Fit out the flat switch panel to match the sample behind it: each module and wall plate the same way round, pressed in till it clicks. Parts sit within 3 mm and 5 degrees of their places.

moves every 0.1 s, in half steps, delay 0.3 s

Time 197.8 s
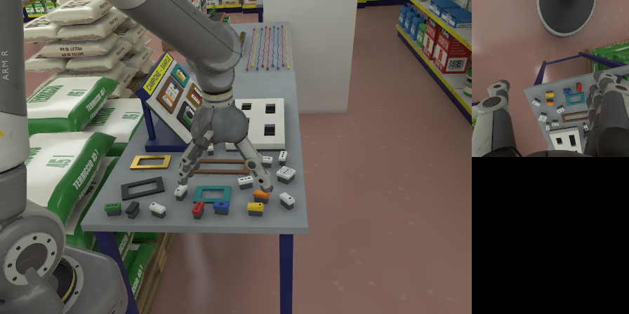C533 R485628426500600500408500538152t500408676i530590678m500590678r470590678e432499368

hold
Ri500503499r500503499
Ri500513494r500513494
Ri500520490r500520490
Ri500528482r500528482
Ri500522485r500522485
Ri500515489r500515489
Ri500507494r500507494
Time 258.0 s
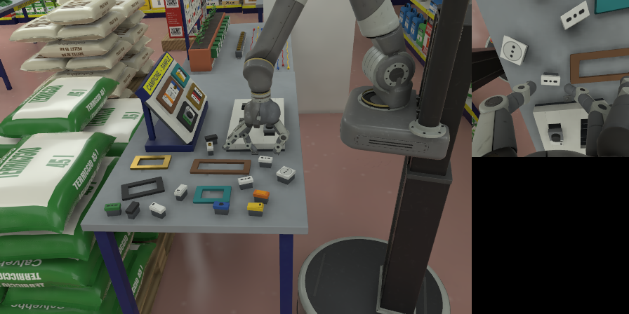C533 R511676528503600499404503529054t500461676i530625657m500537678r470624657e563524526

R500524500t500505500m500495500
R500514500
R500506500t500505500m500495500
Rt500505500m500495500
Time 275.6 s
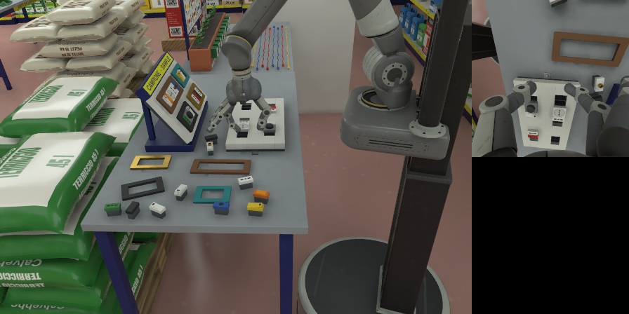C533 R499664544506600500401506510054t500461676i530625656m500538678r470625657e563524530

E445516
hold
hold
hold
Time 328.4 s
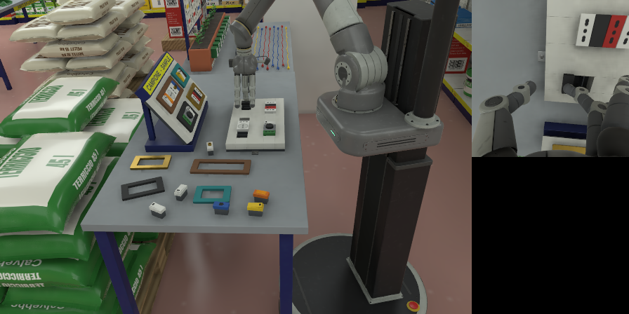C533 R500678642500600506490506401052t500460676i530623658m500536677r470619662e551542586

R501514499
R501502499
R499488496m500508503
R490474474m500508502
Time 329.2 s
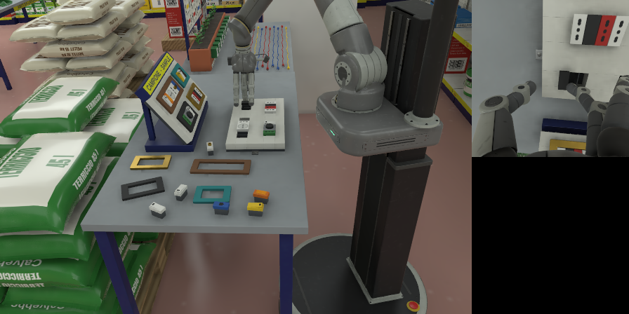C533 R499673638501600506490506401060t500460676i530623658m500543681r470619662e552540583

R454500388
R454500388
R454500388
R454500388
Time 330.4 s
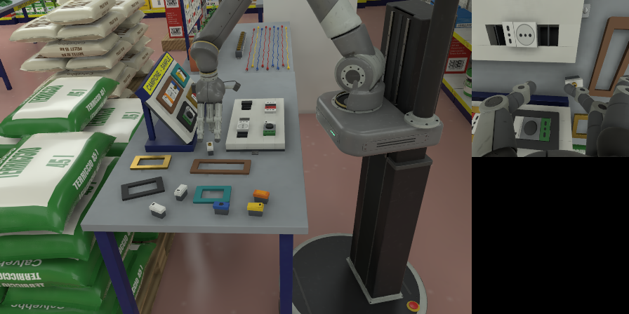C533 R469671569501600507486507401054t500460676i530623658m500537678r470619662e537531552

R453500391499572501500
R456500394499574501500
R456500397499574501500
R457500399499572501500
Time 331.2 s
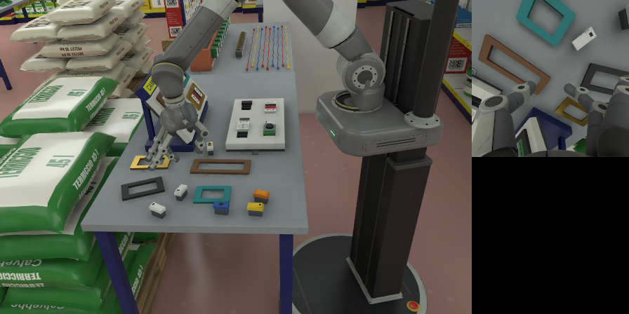C533 R448671517506600502407506464054t500460676i530623658m500537678r470619662e520538528

R453502391500570503500
R456504394500562503500
R459510400500552503500
R471520429500532503500
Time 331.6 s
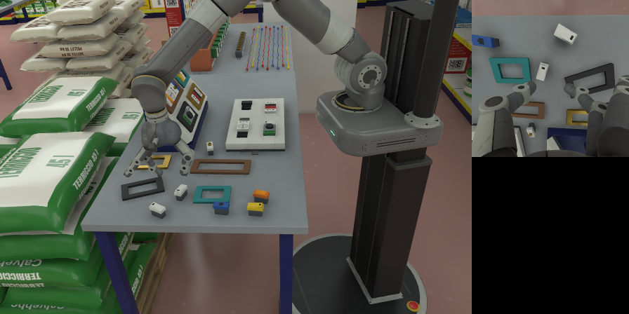C533 R437671493505600499402505521054t500460676i530623658m500537678r470619662e514545514

R484528461499514501500
R492520485
R497506497
hold
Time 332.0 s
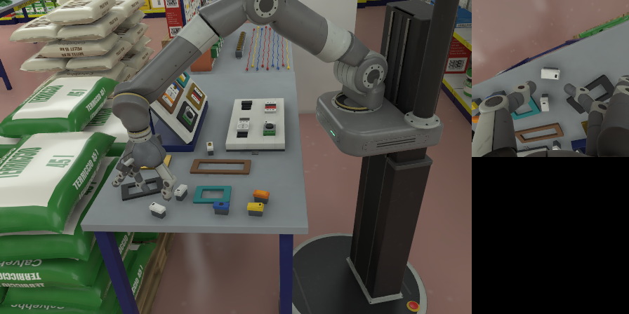C533 R430674474504600499415504552054t500460676i530623658m500537678r470619662e509554500

hold
hold
R500516500
R501532499
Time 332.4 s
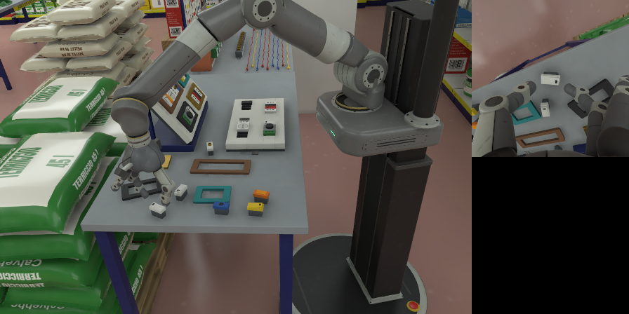C533 R429676473503600498415504552054t500460676i530623658m500537678r470619662e508557499

R501538499
R500534500t500504500m500496500
R500524500t500505500
R499514501t500505500m500495500
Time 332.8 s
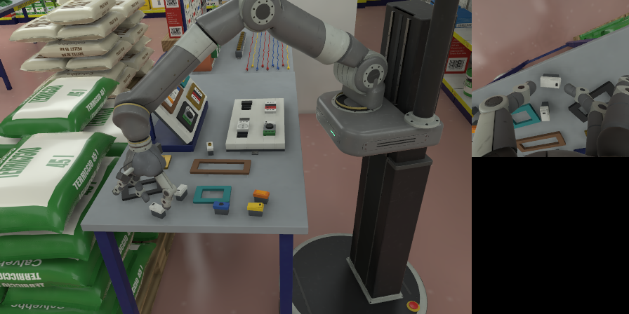C533 R429681473504600498415504552054t500460676i530623658m500537678r470619662e507558499

R500506500t500505500m500495500
Rt500505500m500496500
Rt500505500m500496500
Rt500503499m500496499
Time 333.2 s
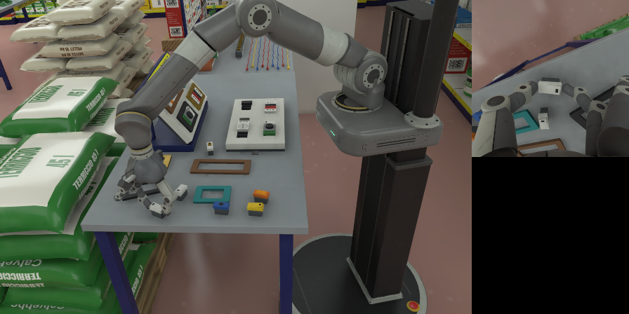C533 R429685473504600498415504552046t500464676i530623658m500533678r470619662e505561498

Rt500508497i500498502m500486496r500503498
Rt500513496i500494505m500478493r500499501
R501496501t500515495i500491508m500476492r500495504
R501470501500498500500t500515496i500490507m500476492r500491507
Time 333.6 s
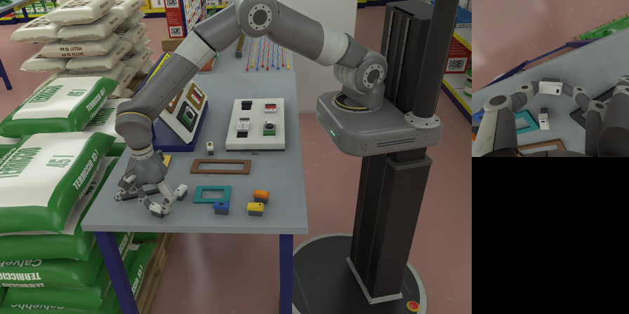C533 R429685473503600498415504552041t500467676i530623658m500532678r470619662e505561498

R504440507i500493505r500492506
R522428531500496503500i500493505r500494504
R545434559500494503500i500492505r500496503
R561458580499494501500r500496502e548430554
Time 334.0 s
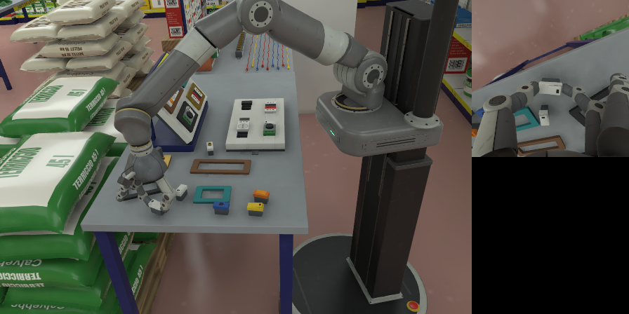C533 R429681473503600498414504552039t500468675i530612667m500530678r470614666e506559499

R570482590499492499500i500497502r500496503
R571496594499492499500i500496502r500497502
R573498593499492501500r500497502
R574500595500492500500i500498501r500501499
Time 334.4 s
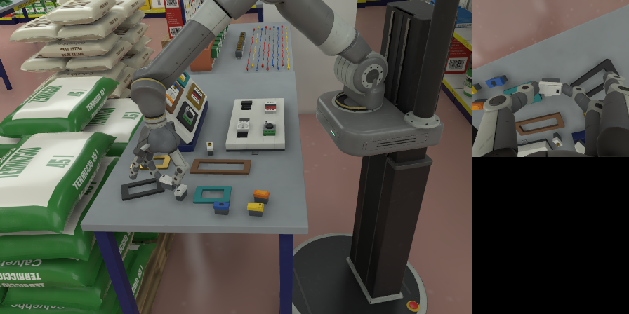C533 R440669487501600497412502548039t500468675i530604672m500530678r470608670e516544507

R573500596500492500500i500498501
R571500594499490501500i500497501r500505497
R573500596499490501500
R571500597500492500500
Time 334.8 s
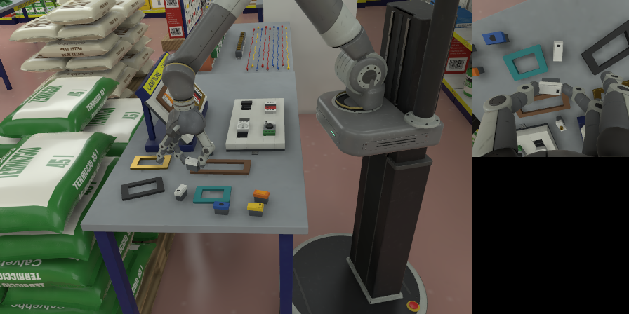C533 R456669509500600496409502542039t500468675i530601674m500530678r470603673e527533518

R566500597499492499500i500497501
R558500601499490499500
R554500605499490501500
R545500610499490501500
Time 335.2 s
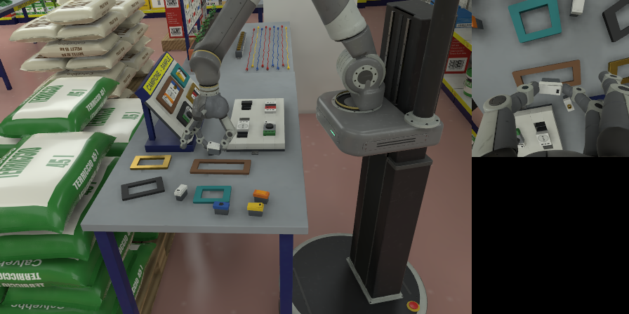C533 R472669530498600495406500535039t500468675i530598675m500530678r470607671e538527528

R536498612500492500500
R529500616500492500500
R525500617499490501500
R524500616499490501500
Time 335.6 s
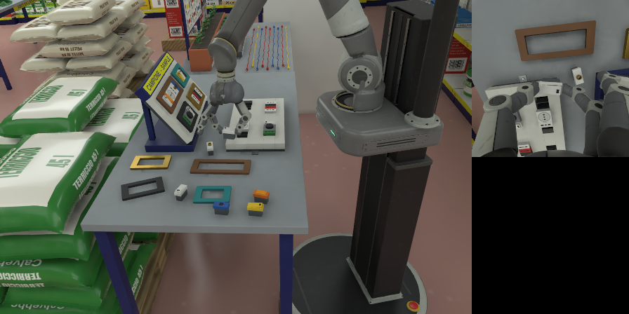C533 R484669554498600493404500527039t500468675i530596676m500530678r470608670e545524537

R524500616500492500500
R524500616500492500500
R525500617499492501500
R523500619499492501500
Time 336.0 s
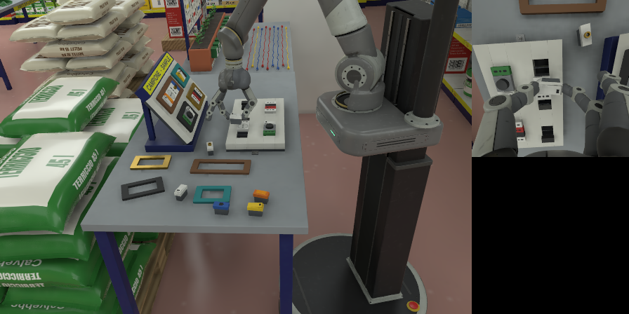C533 R489669580497600491402499520039t500468675i530596676m500530678r470608670e546526548

R524502616500494500500
R522506612500494500500
R520512603500494503500
R515524573
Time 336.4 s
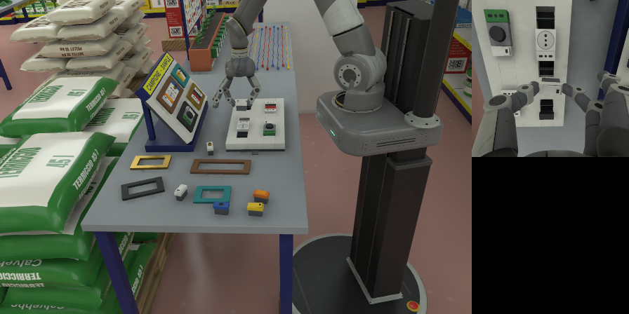C533 R495669607497599489401499514039t500468675i530596676m500530678r470608670e545530560

R508532539
R501522513
R501508501501500499500
hold
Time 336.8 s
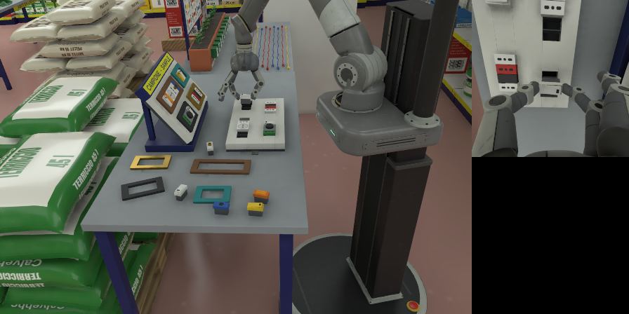C533 R499673626497599488401498511039t500468675i530596676m500530678r470608670e544537573

hold
hold
R503506503500500503500
R504512507500498506500
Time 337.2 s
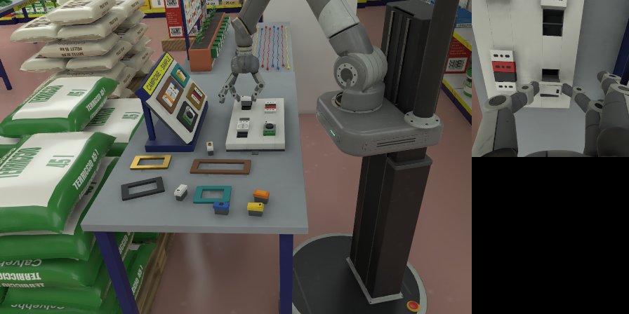C533 R499675627497599489401498511039t500468675i530596676m500530678r470608670e542539575

R505510506
R505508503500500500500
R500506497509500495500
R496508493515500489500
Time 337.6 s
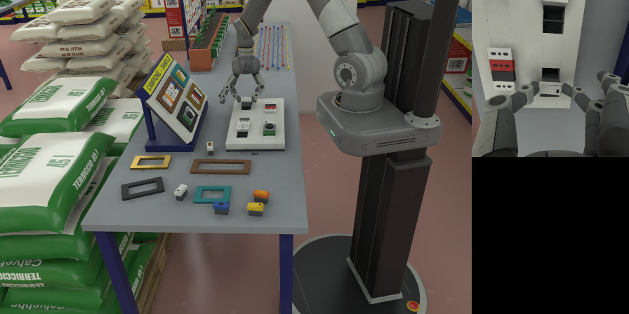C533 R500677628495599489401496510039t500468675i530596676m500530678r470608670e543539576

R496506493512500492500
hold
hold
hold
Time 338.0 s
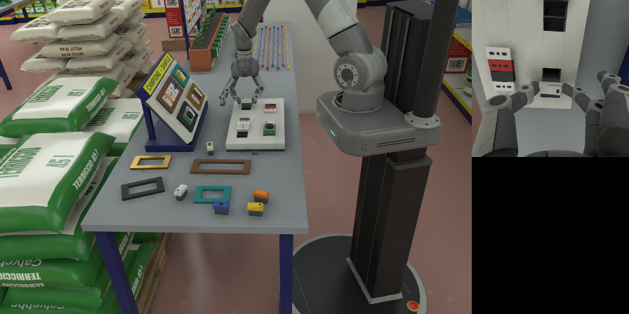C533 R499678627499600495400500510039t500468675i530596676m500530678r470608670e541539574

R499504499503500497500t500511497i500499500m500481494
R497508497506500495500t500504499m500494498
Rt500499500i500501500m500501500
Rt500498500i500501500m500502500
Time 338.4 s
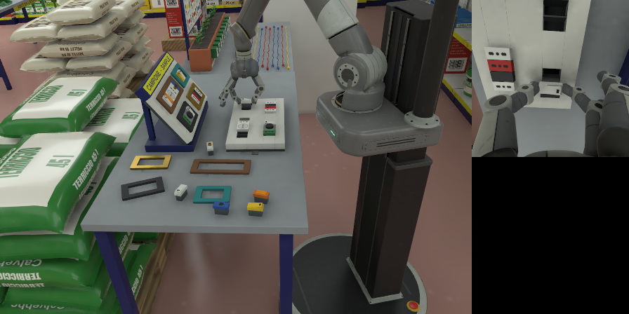C533 R499678628500600497400500510039t500468675i530596676m500530678r470608670e540539573

R501496499t500497500m500503500
R501488499t500496500m500504500
R507468499501500499500t500494500i500514492m500505500r500508494
R516452499502500496500i500519489m500503500r500507495
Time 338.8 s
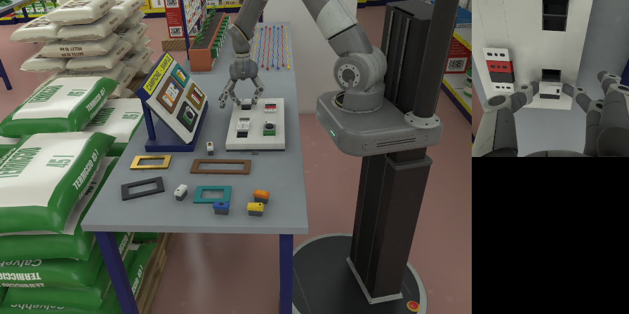C533 R499679627502600499401502510043t500467675i530596676m500533678r470608670e538539571

R534466496500500494500i500523486r500513490
R547492495499500493500i500516488r500510492
R536508498i500510492r500509492
R514512501500500497500i500506495r500506495
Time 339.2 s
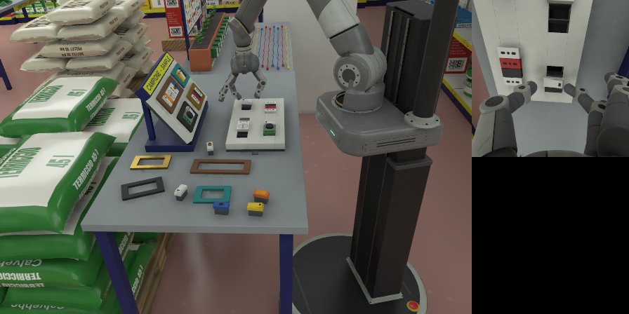C533 R502671627504600500401504510052t500461675i530610668m500537678r470612667e540536568

R504518499
R501522499
R500522500m500501501r500501499
R500520500
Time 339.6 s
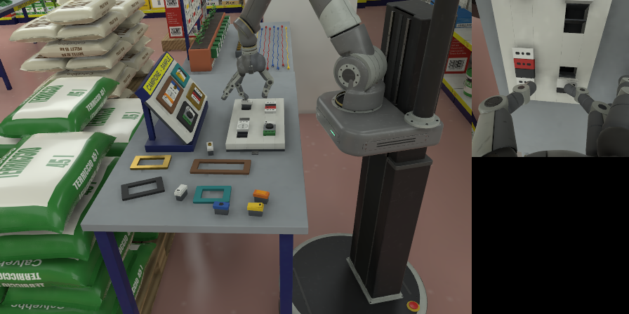C533 R508673626507600500401507510053t500461675i530624658m500537678r470623658e542534567

R501522499499500499500m500502502
R503522497m500503502
R501518499m500503502
R504514499m500504502
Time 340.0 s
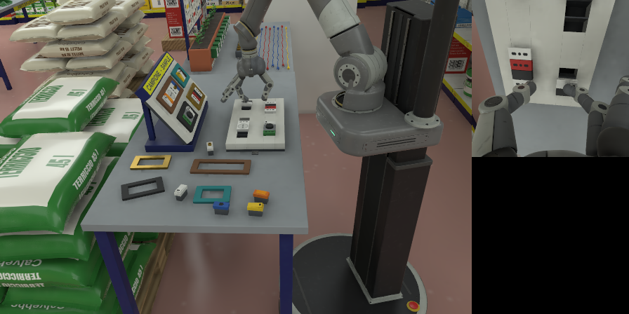C533 R508676626506600500401506510052t500461675i530625657m500535677r470624657e541536569

Rm500504503
Rm500504503
R503510497m500505503
R503498497m500505503
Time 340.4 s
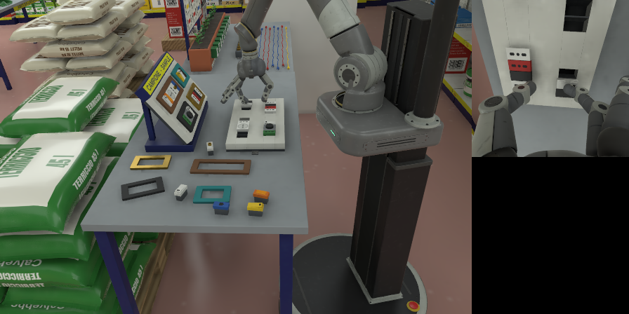C533 R508677626505600500401505510052t500461675i530624657m500536677r470625657e541536570

R502484493m500505503
R499470472500492497500
R497464446500482497500m500499499
R496474412500466500500m500497498
R493490388499450501500m500497498
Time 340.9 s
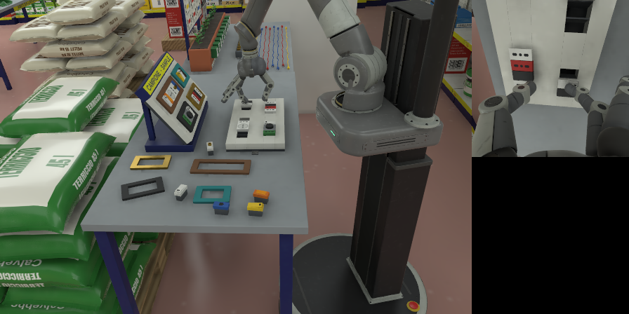C533 R508675626506600499401506510056t500460675i530624657m500540680r470625657e542535568

R495498378499442501500
R495498378499436501500
R495498378499432501500
R495500378499430501500
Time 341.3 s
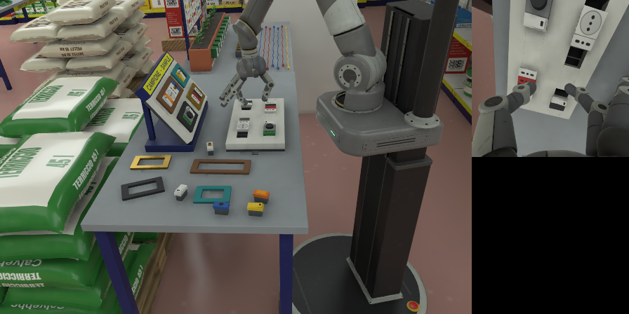C533 R507670608506600501401506484054t500461675i530624657m500538678r470625657e547528557

R494502379496430501500
R495500381496428501500
R494500382496426501500
R494500382496426501500
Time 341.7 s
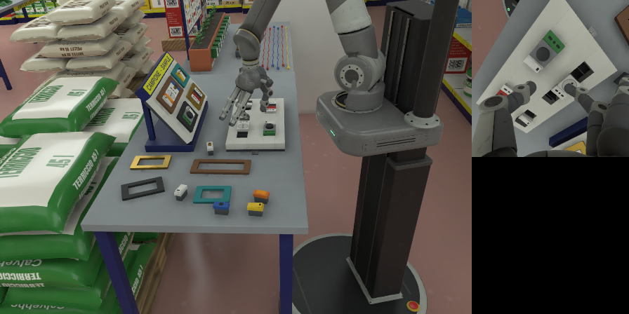C533 R506670580503600504423505436054t500460675i530624657m500538678r470625657e554522546

R493500385496426501500
R493500385494426500500
R493500385494426500500
R492500383494426500500
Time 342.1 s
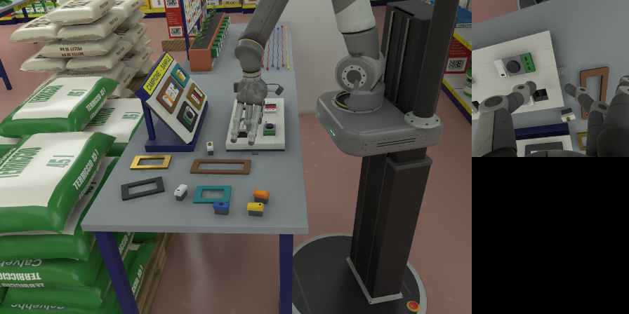C533 R505670553501600503470503405054t500460675i530624657m500538678r470625657e559519537

R492500381496428498500
R491502379496428498500
R491502379495428497500
R492500378495432497500
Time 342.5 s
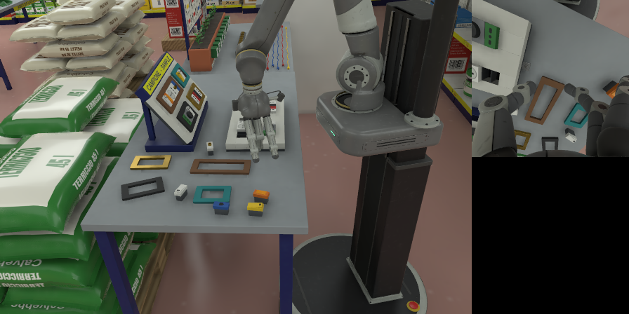C533 R504670527500600501529501404054t500460675i530624657m500538678r470625657e559519532

R492500378496436498500
R492502378496438498500
R492506381496444498500
R492510392497452497500
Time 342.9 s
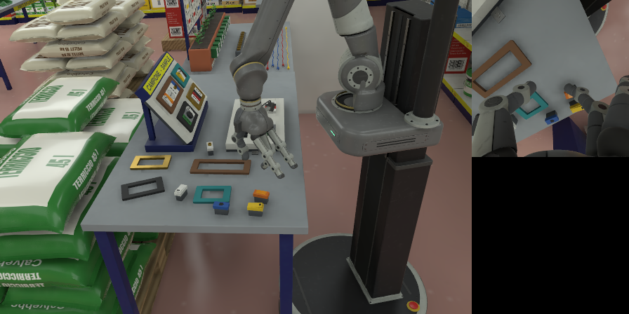C533 R502670500502600500575498434054t500460675i530624657m500538678r470625657e552521528

R496524423499470499500
R498534459497488500500
R499522484
R500506497499500501500
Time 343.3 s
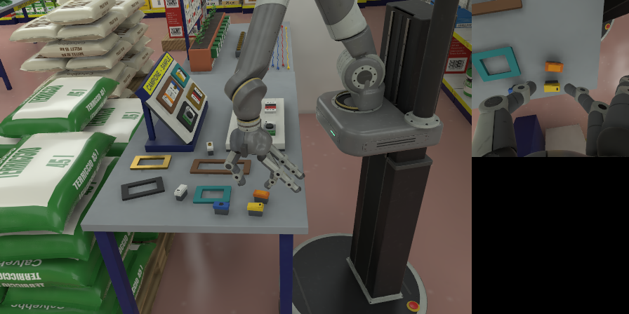C533 R501671474504600500596496473054t500460675i530624657m500538678r470625657e539526522

hold
hold
hold
R501516501
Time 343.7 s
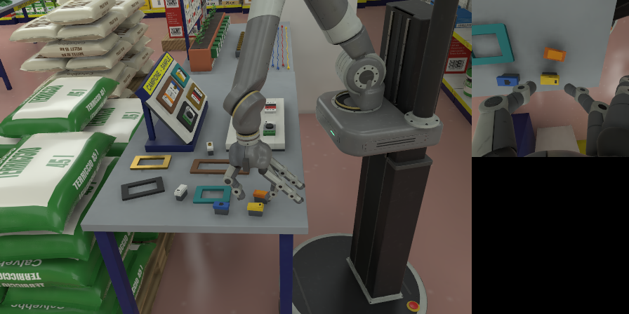C533 R500676468504600499598496478054t500460675i530624657m500538678r470625657e533530519

R501532501
R500536500
R500532500t500503500m500496500
R500524500t500504500m500495500
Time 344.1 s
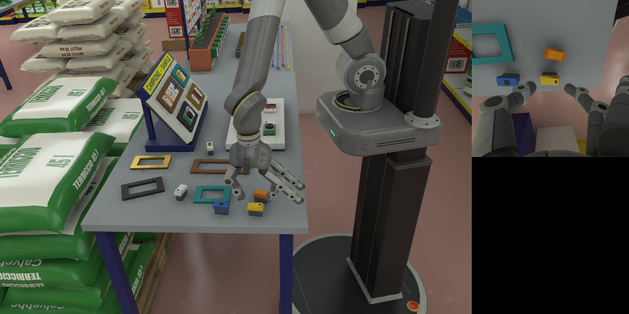C533 R501677468504600499598496478054t500460675i530624657m500538678r470625657e532530519

R500514500m500495500
R500506500t500504500m500495500
Rt500504500m500495500
Rt500504500m500495500
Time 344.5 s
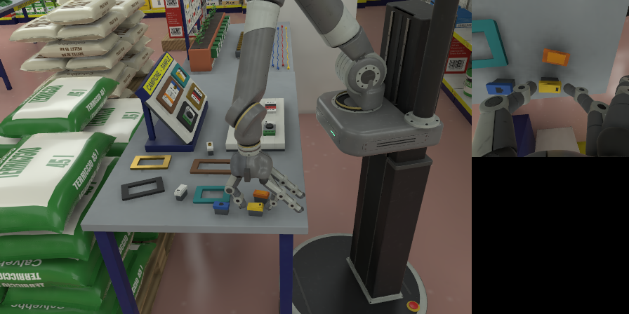C533 R501685468504600499598496478050t500462675i530624657m500535678r470625657e527534516

Rt500499500m500499500
Rt500505499i500499501m500491497r500497502
R500500500t500510497i500495504m500482494r500493506
R500494500t500516496i500492507m500477492r500493506
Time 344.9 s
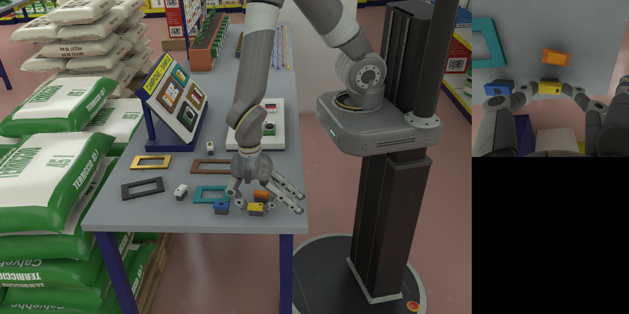C533 R501685468504600499598496478042t500466676i530624657m500531678r470625657e527534516

R500466500500506500500i500492506r500492506
R500438508500514500500t500516496i500492506m500478493r500492506
R500430545501530499500i500492506r500492506
R500438584502548496500i500492505r500492505
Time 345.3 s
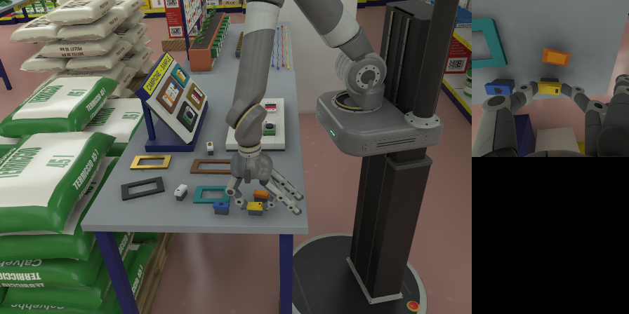C533 R501684468504600499597496478039t500466675i530619662m500528677r470619662e527534516

R498462609502558496500i500492505r500492505
R498484620500564497500i500493505r500492505
R498496626502568496500i500492505r500492505
R499500627502570496500i500494503r500492504
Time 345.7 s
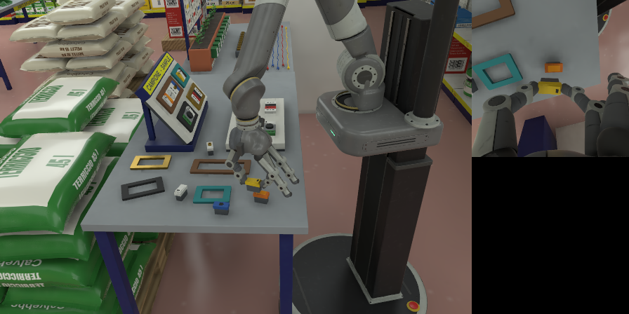C533 R500670481504600499587495451039t500467675i530609669m500529677r470609669e541525523

R498500626502572496500i500500499
R499500625502574496500i500500499
R499500625502576496500i500497501r500496501
R498500623502576496500i500494503
